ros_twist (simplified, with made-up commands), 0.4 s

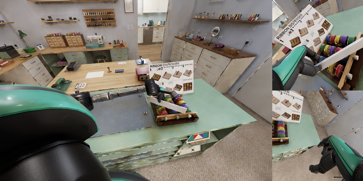R 516 -219 384, -1 0 -100, 100 2 -1, 46, tips 15 5 124, 15 89 126, 7 44 74, -10 40 66, -22 39 60. L 536 181 148, 10 -9 -99, -99 -12 -9, 2, tips 15 -37 124, 23 -54 126, 6 -54 125, -10 -42 56, -22 -42 51. Base. Head 36 38. Camera 105 54 593, 61 46 -65, 59 -81 -2

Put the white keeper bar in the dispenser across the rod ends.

right_twist: {linear: {x: 0.000, y: 0.000, z: 0.000}, angular: {x: 0.00, y: 0.00, z: 0.00}}
right_gripper: {position: 0.047}
right_thumb: {thumb_x: 0.000, thumb_y: 0.000, thumb_z: 0.000}
right_index: {index_x: 0.000, index_y: 0.000, index_z: 0.000}
right_middle: {middle_x: 0.000, middle_y: 0.000, middle_z: 0.000}
right_ring: {ring_x: 0.000, ring_y: 0.000, ring_z: 0.000}
right_little: {little_x: 0.000, little_y: 0.000, little_z: 0.000}
left_twist: {linear: {x: -0.038, y: -0.213, z: -0.010}, angular: {x: 0.00, y: 0.17, z: 1.11}}
left_gripper: {position: 0.000}
left_thumb: {thumb_x: 0.000, thumb_y: 0.000, thumb_z: 0.000}
left_index: {index_x: 0.000, index_y: 0.000, index_z: 0.000}
left_middle: {middle_x: 0.000, middle_y: 0.000, middle_z: 0.000}
left_ring: {ring_x: 0.000, ring_y: 0.000, ring_z: 0.000}
left_little: {little_x: 0.000, little_y: 0.000, little_z: 0.000}
cmd_vel: {linear: {x: 0.001, y: 0.001}, angular: {z: 0.002}}
head: {pan: 0.00, tilt: 0.00}
